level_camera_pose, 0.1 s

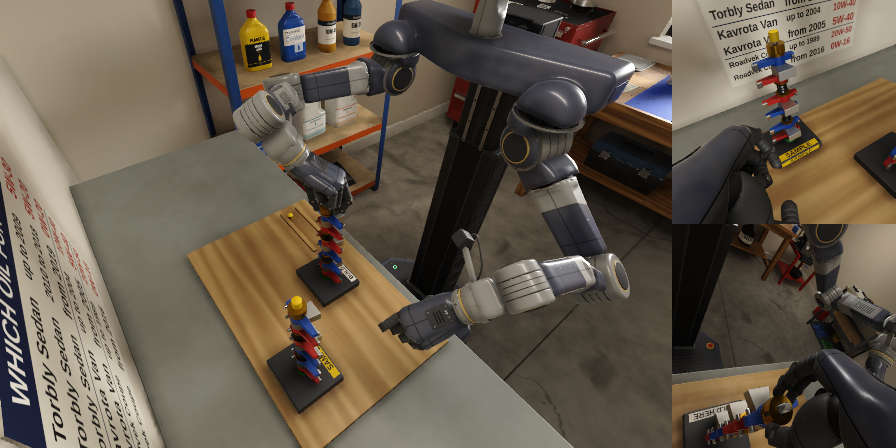R -12 523 562, 0 100 0, 99 0 -11, 26, tips 15 26 125, 24 67 126, 6 67 125, -10 40 65, -21 39 59. L 133 622 354, -22 88 42, 89 0 45, 23, tips 16 -20 106, 17 -73 107, 6 -44 74, -10 -41 66, -21 -39 60. Base. Camera 808, 1 72 70, 100 -1 0
R497631390500600500599500489026t500500500i500500500m500500500r500500500l500500500 L533655339478588542589500545023t500500500i500500500m500500500r500500500l500500500 B500500500

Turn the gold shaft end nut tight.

R497631390500600500598500479010t501513496i499494498m501495498r500500497l501500497 Lt500500501
